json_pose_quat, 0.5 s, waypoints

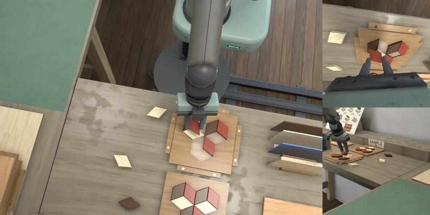R 460 22 66, 37 7 -93, -20 98 0, 33. Camera 700 -30 990, -28 -6 -96, -19 98 0
{"arm": {"position": [0.460, 0.022, 0.066], "rotation": [0.191, -0.097, 0.977, 0.017], "gripper": 0.033}}

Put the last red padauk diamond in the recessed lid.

{"arm": {"position": [0.447, 0.043, 0.050], "rotation": [0.192, -0.003, 0.981, 0.000], "gripper": 0.022}}
